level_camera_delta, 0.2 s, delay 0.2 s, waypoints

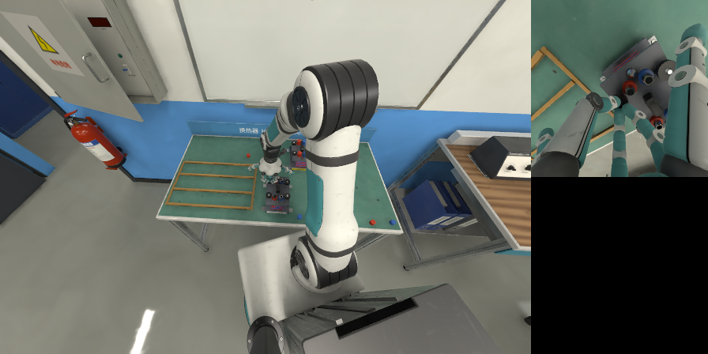R 22 715 498, 0 100 0, -10 0 -100, 7, tips 0 -11 146, 111 -36 131, 7 9 146, -7 9 146, -113 -36 129. Base. Camera 829, 0 82 58, 100 0 0

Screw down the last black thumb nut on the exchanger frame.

R500507500500552500499t500501500i502499498m499499500r501499500l500501500 B500500500
